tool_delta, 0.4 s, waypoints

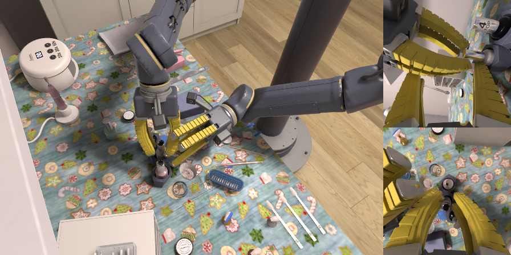R -65 573 328, 2 92 -39, -100 0 -6, 24. L -36 548 304, -78 -2 -63, -18 97 19, 105. Camera 646, 1 83 56, 100 -2 0

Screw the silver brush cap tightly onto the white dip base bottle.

R501499500504501492507 L498509498499500502504
